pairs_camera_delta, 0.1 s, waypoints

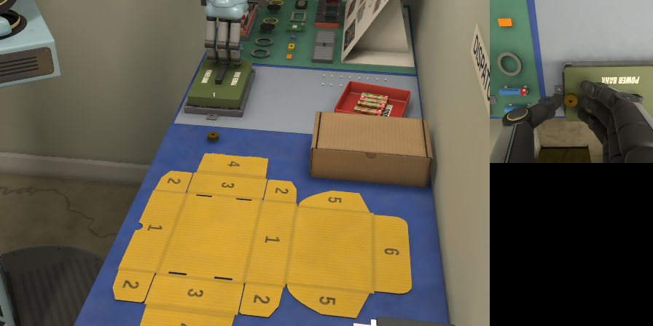R -42 -281 1686, 1 82 57, -22 55 -80, 31, tips 0 -28 175, 30 24 178, 0 26 179, -30 24 178. Base. Camera 1610, 0 -82 -57

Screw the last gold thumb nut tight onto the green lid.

position x=+0 y=-1 z=+0 rotation rx=+0.3 ry=-0.3 rz=-0.2 grip=+2 thumb thumb_x=+0 thumb_y=-1 thumb_z=+0 index index_x=+0 index_y=+2 index_z=+0 middle middle_x=+0 middle_y=+1 middle_z=+0 ring ring_x=+0 ring_y=+2 ring_z=+1 | base forward=+1 left=+0 turn_left=+0.0
